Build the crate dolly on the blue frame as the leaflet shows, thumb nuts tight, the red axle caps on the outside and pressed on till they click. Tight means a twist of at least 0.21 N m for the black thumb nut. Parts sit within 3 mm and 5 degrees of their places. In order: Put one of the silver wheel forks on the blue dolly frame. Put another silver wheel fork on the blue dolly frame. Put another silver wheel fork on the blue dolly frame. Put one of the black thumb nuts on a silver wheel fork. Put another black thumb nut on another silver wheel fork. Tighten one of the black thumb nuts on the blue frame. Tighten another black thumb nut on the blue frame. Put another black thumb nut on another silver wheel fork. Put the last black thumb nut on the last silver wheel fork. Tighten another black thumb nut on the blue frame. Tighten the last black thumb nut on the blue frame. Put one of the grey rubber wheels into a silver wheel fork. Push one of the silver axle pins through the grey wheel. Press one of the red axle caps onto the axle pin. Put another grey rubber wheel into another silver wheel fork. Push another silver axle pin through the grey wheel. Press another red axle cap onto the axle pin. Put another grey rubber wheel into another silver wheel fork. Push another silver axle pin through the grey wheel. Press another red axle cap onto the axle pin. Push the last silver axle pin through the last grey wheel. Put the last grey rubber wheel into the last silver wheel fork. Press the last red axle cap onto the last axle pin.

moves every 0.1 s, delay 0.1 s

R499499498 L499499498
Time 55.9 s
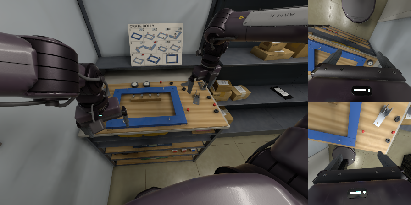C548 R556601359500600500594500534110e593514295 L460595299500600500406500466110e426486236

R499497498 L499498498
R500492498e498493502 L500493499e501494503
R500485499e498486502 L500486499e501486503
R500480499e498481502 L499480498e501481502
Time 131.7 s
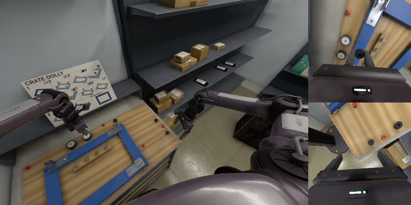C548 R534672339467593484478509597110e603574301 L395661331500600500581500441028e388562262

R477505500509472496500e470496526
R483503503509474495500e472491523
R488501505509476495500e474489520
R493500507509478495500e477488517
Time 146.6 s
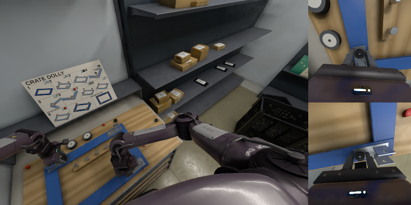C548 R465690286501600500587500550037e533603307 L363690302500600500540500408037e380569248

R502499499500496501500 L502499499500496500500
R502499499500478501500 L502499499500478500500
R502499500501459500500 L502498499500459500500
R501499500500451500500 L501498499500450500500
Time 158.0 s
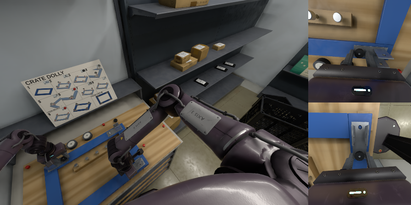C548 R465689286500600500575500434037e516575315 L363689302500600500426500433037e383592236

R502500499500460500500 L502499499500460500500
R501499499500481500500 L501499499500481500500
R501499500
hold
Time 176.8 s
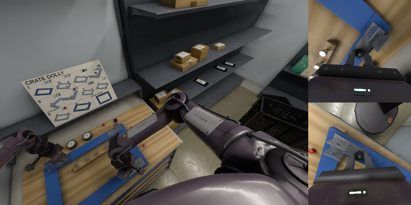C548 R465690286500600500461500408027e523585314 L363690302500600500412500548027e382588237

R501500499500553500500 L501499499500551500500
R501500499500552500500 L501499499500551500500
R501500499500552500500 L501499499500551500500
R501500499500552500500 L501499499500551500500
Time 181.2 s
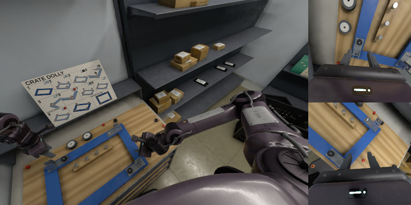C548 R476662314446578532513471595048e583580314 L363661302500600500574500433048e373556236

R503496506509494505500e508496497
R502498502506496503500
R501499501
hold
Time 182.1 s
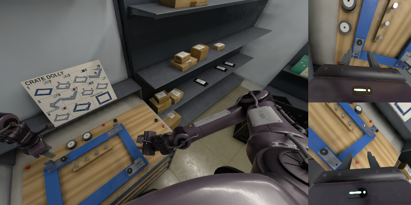C548 R477661317439571536507461592048e588578312 L363661302500600500574500433048e374556236

R507501504500500501500 L507497504499500501500 B515459464
B516456462
B514461466
L498500495 B509473477
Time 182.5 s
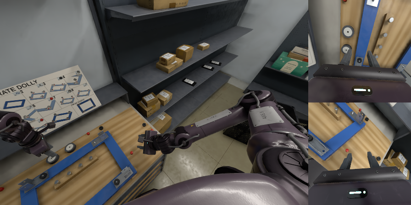C548 R478661318439571536508461592048e590578311 L364660303500600500574500433048e374556237

B504488489
B505491490
B512480480
B518466467
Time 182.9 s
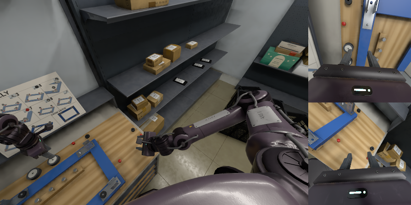C548 R475661316439570536507460591048e586579312 L361660301500600500574500433048e372556235

B522459461
B521459462
B517468471
B508484485
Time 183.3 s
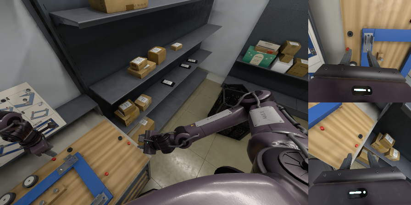C548 R478662317439571535508461592048e589578310 L364660302500600499574500432048e374556236

hold
hold
hold
hold
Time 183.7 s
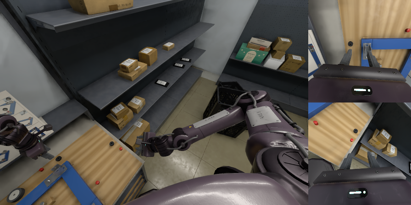C548 R475661315439570536507460591048e587579312 L361661300500600500574500433048e372556235

hold
hold
hold
hold
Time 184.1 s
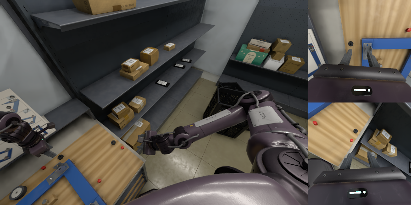C548 R477662317439571535508461592048e588578311 L363660302500600499574500432048e373556236

hold
L504501500500497500500
L514502506500494500500
L527503512500492500500
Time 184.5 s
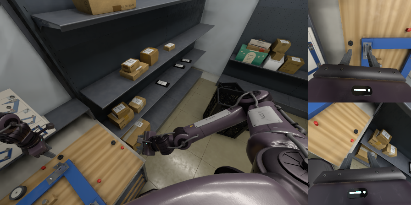C548 R477661317439571536507460591048e589579313 L364661302500600500575500434048e374557238

R503500502 L537504515500491500500
L543506517500490500500
L546507517501489500500
L547508518501488500500
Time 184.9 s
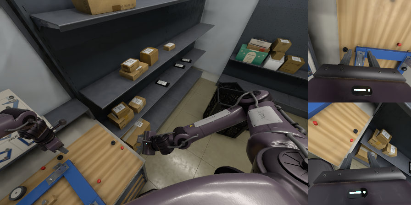C548 R477661317439571536508460592048e588578311 L377663308500600499584500445048e375559242

L547508519500488500500
L548508520500489500500
L548507520500489500500
L548508519500489500500
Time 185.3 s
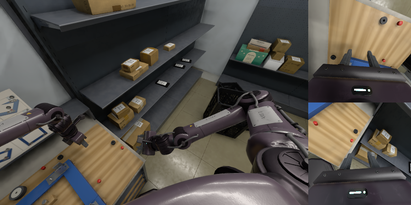C548 R477661317439571536508460592048e588578312 L398667317500600500592500461048e382564253

L547509519501489500500
L546513518501489500500e528511527
L542518516501489500500
L530526512500490500500
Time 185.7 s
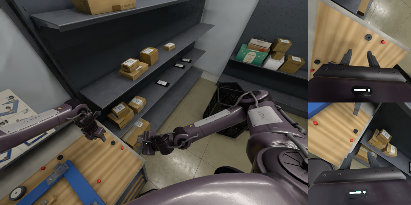C548 R476661317439571536508460592048e588578311 L419672325500600500597500477048e392569265

L517532506500493500500
L507528502501496500500
L501520499
L499510498
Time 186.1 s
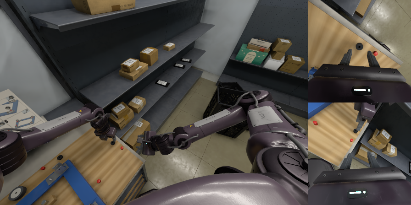C548 R476661317439571536508461592048e587578311 L428684329500600500599500489048e402577270

L500503498
hold
hold
hold
hold
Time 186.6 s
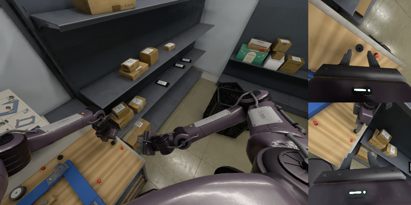C548 R476661317439571536508460592048e588578311 L428687329500600500599500489048e403579271

L499499499
hold
hold
hold
L500507499500496500500
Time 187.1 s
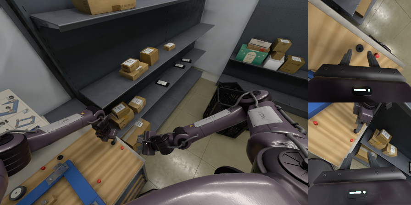C548 R476661317439571536508460592048e588578311 L428687330500600500599500489048e403579271

L500515500500492500500
L500517499500492499500
L499514499500494500500
L500513498
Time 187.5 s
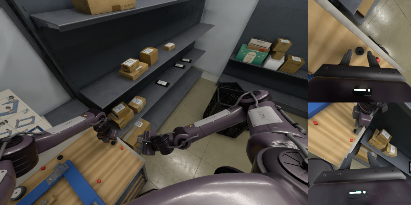C548 R476661317439571536508460592048e588578311 L427694330501600500600499498048e405582271

L500511499
L500506498
hold
hold
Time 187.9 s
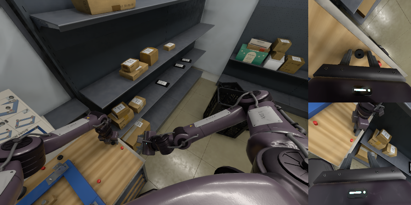C548 R476661317439571536508460592048e588578311 L428698330500600500600500500048e408585272

L499499499500500500460
L500499499500500500460
L500499499500500500460
hold
L500499498500500500467
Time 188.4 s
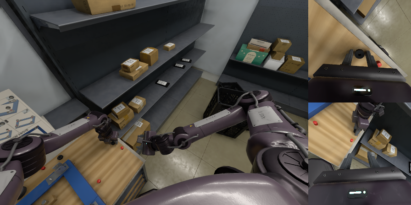C548 R476661317439571536508460592048e588578311 L428698330500600500600500500032e409585272

hold
L500498498
L499490499
L499479499501500500500
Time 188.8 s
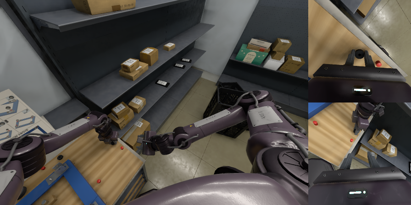C548 R476661317439571536508460592048e588578311 L428698330500600500600500500028e409585272

L500468497504501499500
L500460494507502499500
L499454491511504499500
L500453488515505498500
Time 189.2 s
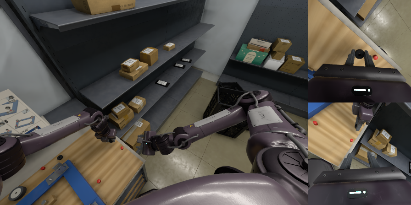C548 R476661317439571535508461592048e588578311 L428685329500600506600500498028e398578267

L501455488515505498500
L500460490514505499500
L500473493511504500500
L501484496508502500500
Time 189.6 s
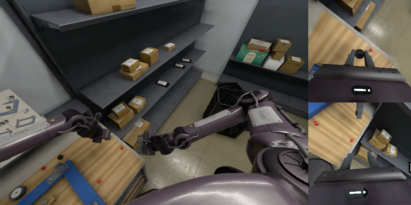C548 R477661317439571536508460592048e588578312 L428665325503596528600499490028e382569252

L501492499
hold
hold
hold
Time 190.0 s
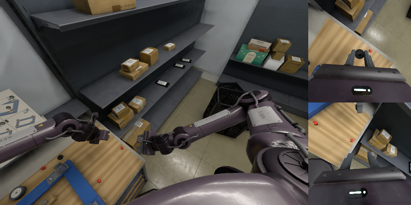C548 R476661317439571536508460592048e588578312 L428661324504594534599500489027e379568248

hold
hold
L501500498
hold
hold
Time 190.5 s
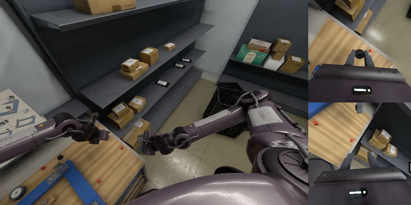C548 R476661317439571536508460592048e588578312 L428661324504594534599500489027e379568248

hold
B500500502
B500500510
B500502523
B499504535
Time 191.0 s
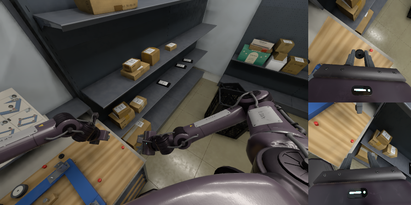C548 R476661317439571536508460592048e588578311 L428661324504594534599500489027e379568249

L498499498501501499500 B499505546
B499506555
B498507563
B498507568
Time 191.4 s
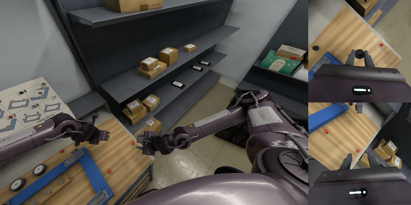C548 R476661317439571536508460592048e590578310 L428661324505594535599499488027e380568250

B498507573
B498508576
B497508576
B498507574
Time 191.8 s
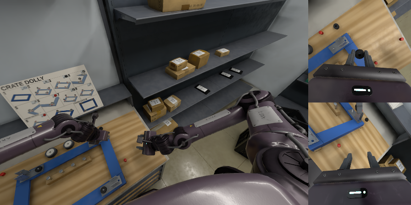C548 R476661317439571536508460592048e591578309 L428661324505594535599499488027e380568251

B498507571
B498507566
B498506558
B499505550
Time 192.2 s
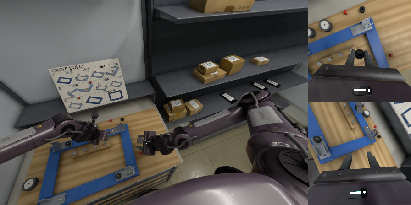C548 R477661317439571536508460592048e591578310 L428661324505594535599499488027e380568250

B499504540
B499503529
B500502517
B500501507
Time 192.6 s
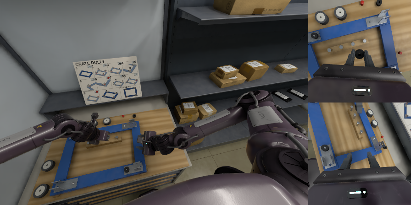C548 R477661317439571536508460592048e589578311 L428661324505594535599499488027e379568248

B500501508
B501502518
B502503531
B502504542
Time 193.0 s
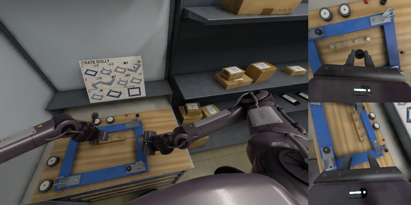C548 R476661317439570536508460592048e588578310 L427661324505594535599500488027e378568248

B503505552
B503506561
B503507568
B503507572
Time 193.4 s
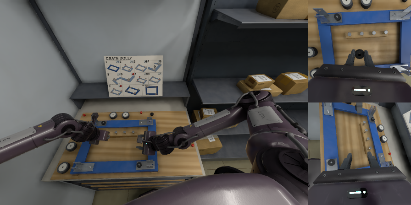C548 R476661317439571535508461592048e591578309 L428661324505594535599499488027e380568250

B504507574
B504507575
B503507575
B503507572
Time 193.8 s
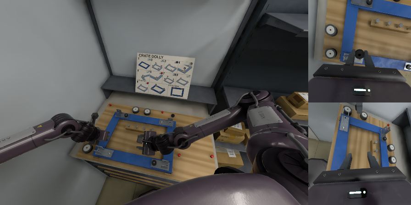C548 R476661317439571536508460592048e591578309 L428661324505594535599499488027e380568250

B503507567
B503506560
B503505552
B502504542
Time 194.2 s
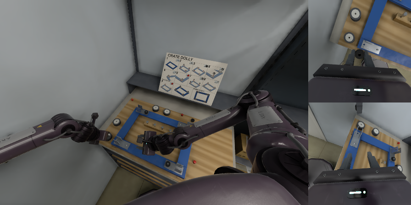C548 R477661317439571536508460592048e591578310 L428661324505594535599499488027e380568249

B501503531
B501502519
B501501508
hold
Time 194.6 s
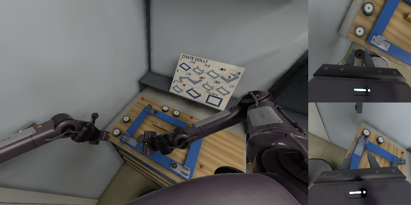C548 R477661317439571536508460591048e589578312 L428661324505594535599499488027e379568247

hold
hold
hold
hold
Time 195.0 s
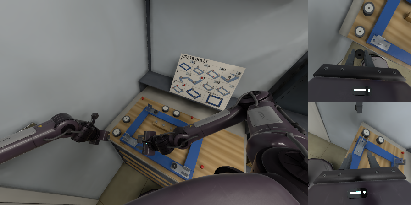C548 R476661317439571536508460592048e588578312 L428661324505594535599499488027e378568247

R507500501498501498500
R515501505495503497500
R527501511493504496500
R539503516492505494500
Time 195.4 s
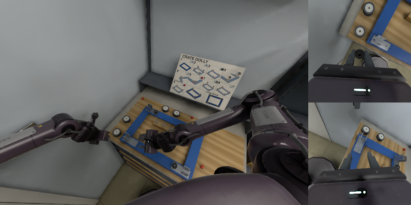C548 R481662319442574534509465593048e590577311 L428661324505594535599499488027e379568247

R546504519492505494500
R549504520492505494500e524481485
R550504521492506494500e520481486
R548504521492506494500
